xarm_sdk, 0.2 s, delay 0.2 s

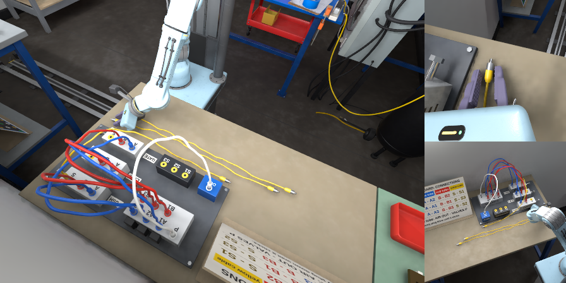R 479 12 14, 35 -71 -61, -89 -45 0, 24. Camera 833 500 665, -54 -17 -82, -43 90 9
arm.set_servo_cartesian([478.8, 11.8, 13.9, -180.0, -52.3, -63.5])
arm.set_gripper_position(285)

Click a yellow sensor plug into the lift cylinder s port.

arm.set_servo_cartesian([478.8, 11.7, 13.0, -180.2, -52.2, -63.1])
arm.set_gripper_position(86)
